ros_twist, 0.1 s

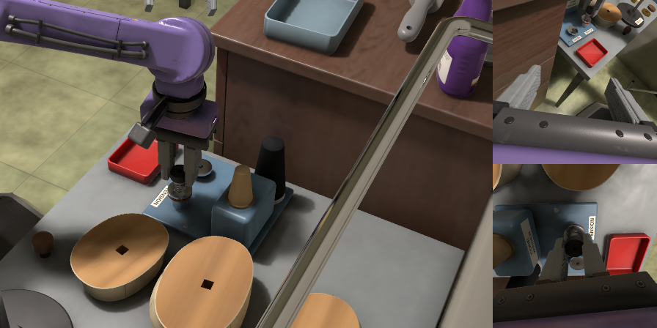R 559 88 79, 0 0 -100, -94 -35 0, 25. L 351 322 158, 58 -59 -56, -64 -76 15, 94. Camera 1088 -497 838, -42 60 -68, 78 62 6

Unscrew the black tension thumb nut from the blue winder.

right_twist: {linear: {x: 0.000, y: 0.000, z: 0.000}, angular: {x: 0.00, y: 0.00, z: 2.09}}
right_gripper: {position: 0.000}
left_twist: {linear: {x: 0.000, y: 0.000, z: 0.000}, angular: {x: 0.00, y: 0.00, z: 0.00}}
left_gripper: {position: 0.094}
